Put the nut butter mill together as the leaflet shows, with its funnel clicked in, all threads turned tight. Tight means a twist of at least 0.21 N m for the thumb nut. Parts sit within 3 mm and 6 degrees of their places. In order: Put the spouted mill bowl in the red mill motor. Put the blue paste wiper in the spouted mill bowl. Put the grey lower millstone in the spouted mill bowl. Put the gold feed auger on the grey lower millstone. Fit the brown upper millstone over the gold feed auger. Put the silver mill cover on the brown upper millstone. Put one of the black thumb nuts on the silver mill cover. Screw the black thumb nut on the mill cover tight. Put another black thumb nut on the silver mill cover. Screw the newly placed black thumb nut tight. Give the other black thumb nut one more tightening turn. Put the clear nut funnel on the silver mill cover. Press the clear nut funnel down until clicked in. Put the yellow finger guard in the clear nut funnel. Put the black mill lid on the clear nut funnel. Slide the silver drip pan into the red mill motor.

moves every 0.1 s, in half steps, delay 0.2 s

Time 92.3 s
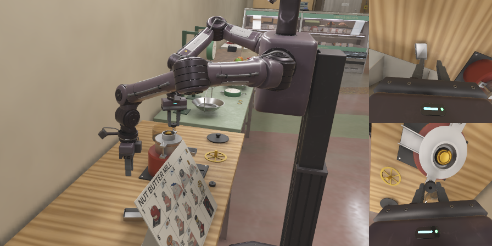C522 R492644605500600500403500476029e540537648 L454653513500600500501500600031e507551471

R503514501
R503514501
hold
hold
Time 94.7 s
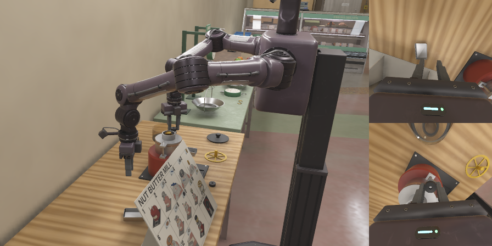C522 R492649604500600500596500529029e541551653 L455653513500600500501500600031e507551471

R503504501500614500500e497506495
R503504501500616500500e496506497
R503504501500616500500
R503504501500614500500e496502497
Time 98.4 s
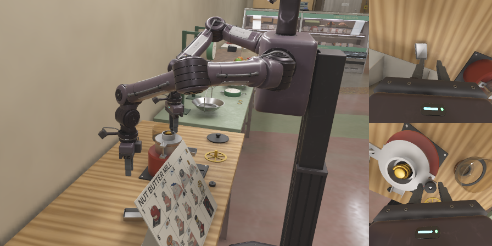C522 R492649604500600500452500588039e539538646 L454653513500600500501500600031e507551471

R503498501498386501500e498500496
R503498501500386500500e497508499
R504500503500386500500
R504500503500386500500
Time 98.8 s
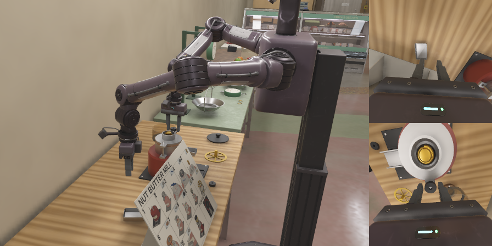C522 R492649604500600500402500520039e539538647 L454653513500600500501500600031e507551471

R503498501500394500500
R503498501500434500500
R503498501
hold
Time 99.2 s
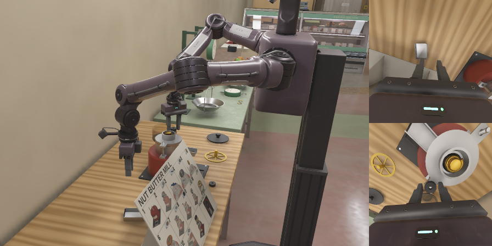C522 R492649605500600500417500444039e539534644 L454653513500600500501500600031e507551471

hold
R504498503500500500485
hold
hold
R503500501
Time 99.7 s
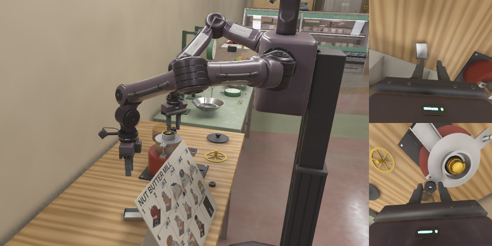C522 R492649605501600500420500441039e539533643 L454653513500600500501500600031e507551471

hold
hold
hold
hold
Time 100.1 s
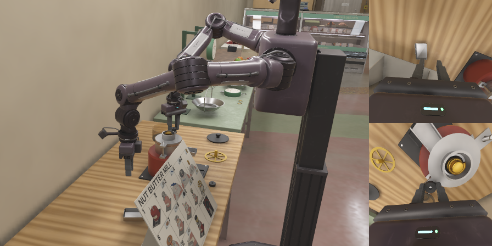C522 R492649605501600500419500441029e539533643 L454653513500600500501500600031e507551471

R503500501500508500494
R503500501500548500500
R503500501500592500500
R503500501500610500500
R503500501501614502500
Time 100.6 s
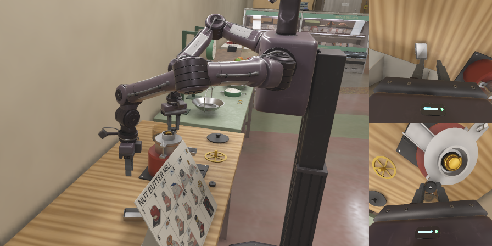C522 R492649605501600500407501463029e539535644 L454653513500600500501500600031e507551471

R503500501501614502500
R503500501500614500500
R503500501500614500500
R504500503501614502500
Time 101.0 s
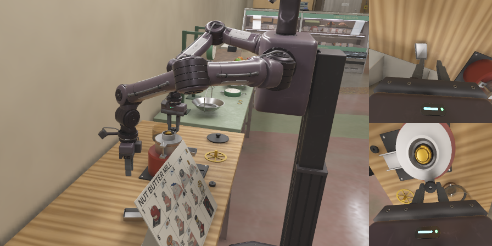C522 R492649605500600500412500547029e540542649 L454653513500600500501500600031e507551471

R504500503500614500500
R504500503500614500500
R504500503501614502500e502524504
R504500503500614500500e498506496 Le496502511
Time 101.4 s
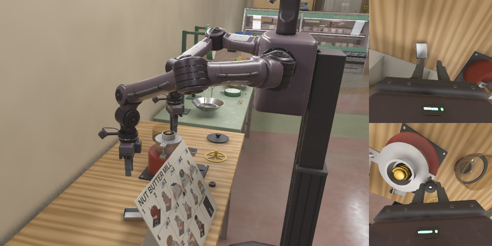C522 R492649604500600500479500598029e541549652 L454653513500600500501500600031e507551471

R504500503500614500500
R504500503500614500500e497502495 Le496502506
R504500503500614500500e494498492 Le498502505
R504500503502612499500e494498492
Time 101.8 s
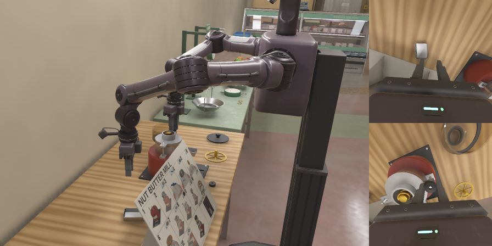C522 R492649604500600500561500579029e541553653 L454653513500600500501500600031e507551471

R504500503500614500500e496504495 Le496500511
R504500503500614500500e497500495
R504500503500614500500e494498492 Le498506505
R504500503500614500500e495500494 Le498506505
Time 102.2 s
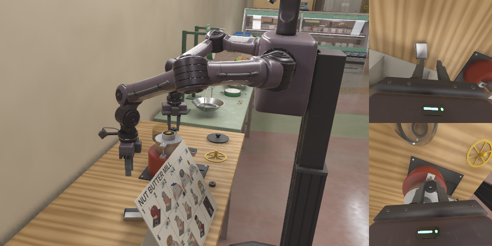C522 R492649604500600500600500504029e541552653 L454653513500600500501500600031e507550471

R504500503500614500500e497504493 Le497504508
R504500503500614500500e497504495 Le495500509
R504500503500614500500e495498494 Le497502508
R504500503500614500500e497504495
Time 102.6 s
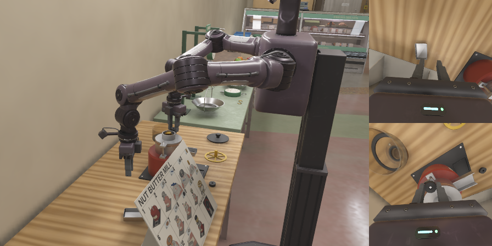C522 R492649604500600500568500426029e541552653 L454653513500600500501500600031e507551471

R504500503500614500500 Le497510504
R503500501500606500500
R503500501500566500500e498512496
hold
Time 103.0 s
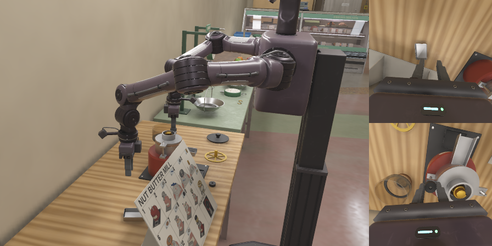C522 R492649604500600500498500400029e541554653 L454653513500600500501500600031e507551471

R503500501500504500500
hold
hold
R503500501500498500510
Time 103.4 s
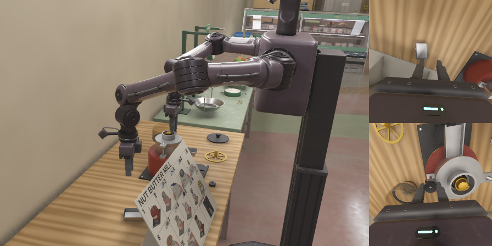C522 R492649604500600500469500405029e541555653 L454653513500600500501500600031e507551471

R503500501500498500509
hold
hold
R504498500500492500500
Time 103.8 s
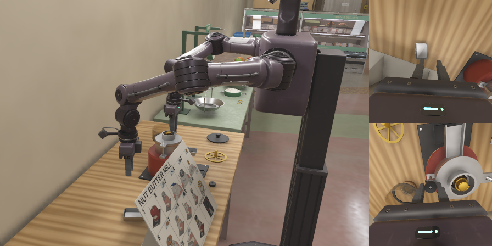C522 R492649604500600500470500405037e541555653 L454653513500600500501500600031e507551471

R504498500500452500500
R503498501500410500500
R503498501500390500500e494474492
R504498503500386500500
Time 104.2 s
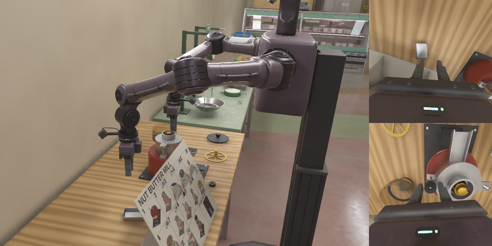C522 R492650604500600500495500400038e541554653 L454653513500600500501500600031e507551471

R504498503500386500500
R503498501500386500500e493474486
R503498501500386500500
R503498501500386500500e493470481
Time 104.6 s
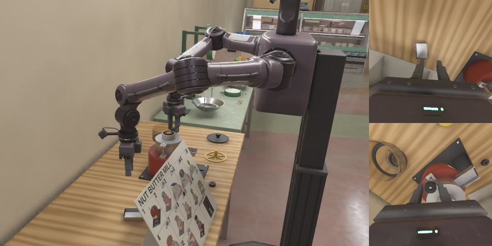C522 R492649604500600500572500431038e540549652 L454653513500600500501500600031e507551471

R503500501500386500500
R503498501500388500500e494470478
R503498501500388500500
R503498501500386500500e498488490
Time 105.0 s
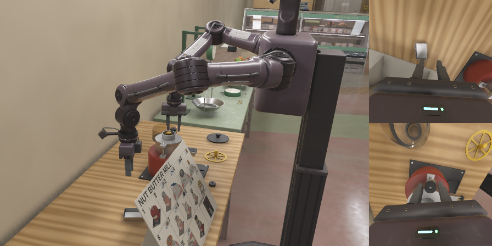C522 R492650604500600501599500511038e539542648 L454653513500600500501500600031e507551471

R504498503500386500500e498506501
R504500503500386500500
R501500502500386500500e497500495
R502498499500386500500e498510501
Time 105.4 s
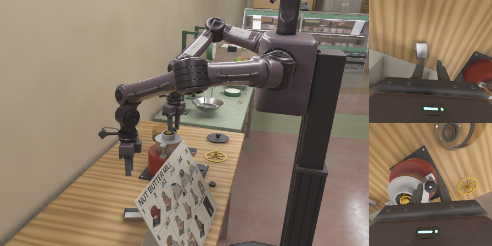C522 R492649604500600500556500583038e539538647 L454653513500600500501500600031e507551471

R503498501500386500500e498508501
R503498501500388500500e498500496
R504498503499388498500e498502496
R503498501499386498500e497508499
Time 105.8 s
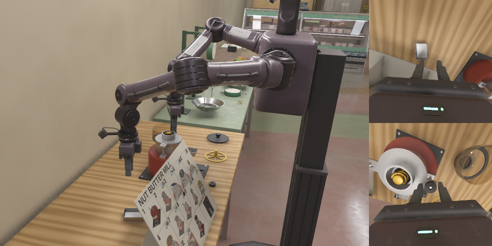C522 R492649604500600501472499596038e539538646 L454653513500600500501500600031e507551471

R503500501498386501500e496506497
R503500501498386501500e498500496
R504498503500386500500e497502495
R503498501500386500500e497500493
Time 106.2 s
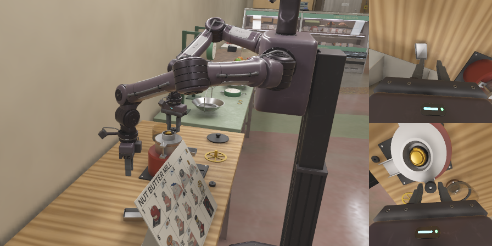C522 R492649604500600500409500541038e539538647 L454653513500600500501500600031e507551471

R503498501500386500500
R503498501500394500500
R503498501500434500500
hold
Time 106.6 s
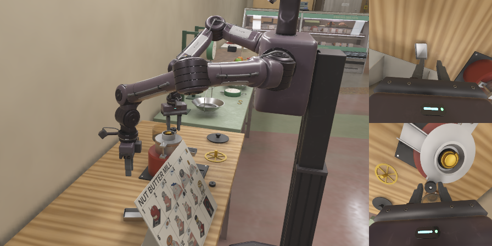C522 R492649604500600500410500457038e539536645 L454653513500600500501500600031e507551471

hold
R503500501498500501500
hold
hold
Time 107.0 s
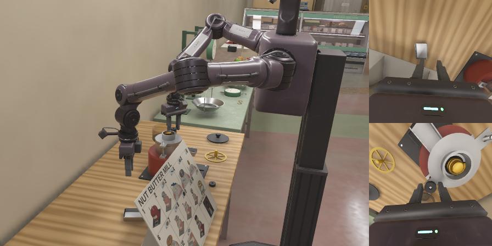C522 R492649604500600500419500441038e539534643 L454653513500600500501500600031e507551471

hold
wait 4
R504498500500500500486
hold
hold
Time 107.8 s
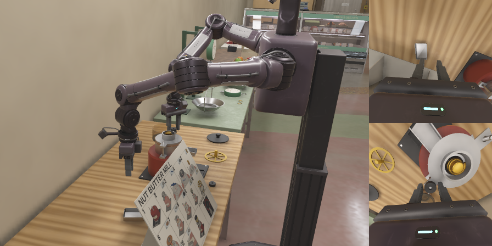C522 R492649604500600500419500441038e539534644 L454653513500600500501500600031e507551471

hold
hold
hold
hold
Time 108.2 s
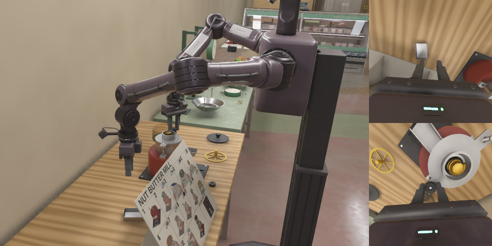C522 R492649604500600500419500441028e539534644 L454653513500600500501500600031e507551471

R501500502501500502495
hold
R501500502500500500500
R501500502500526500500
R501500502500572500500
R501500502500604500500
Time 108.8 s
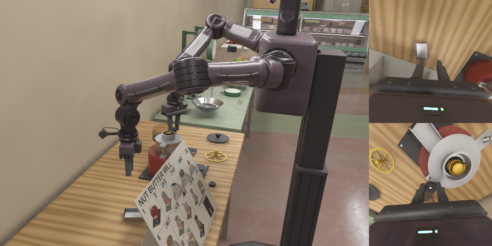C522 R492649604500600500419500441028e539534643 L454653513500600500501500600031e507551471

R504500503500614500500
R504500503500614500500
R504500503500614500500
R504500503500614500500
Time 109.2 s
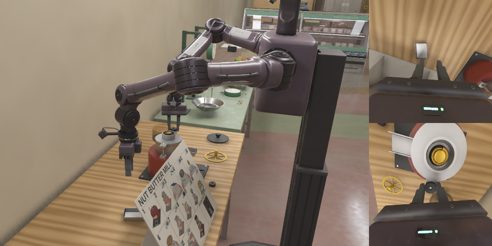C522 R492649604500600500400500505028e539540647 L454653513500600500501500600031e507551471

R505500502500614500500
R505500502500614500500e501526506
R505500502500614500500
R505500502500614500500
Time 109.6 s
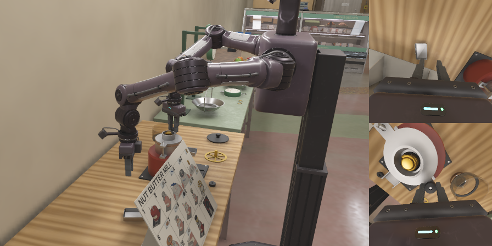C522 R492649604500600500440500580028e540547651 L454653513500600500501500600031e507551470

R507500501500614500500
R506500499500612500500e496508497
R506500499500612500500e494492492 Le495498509
R506500499500614500500e496500495
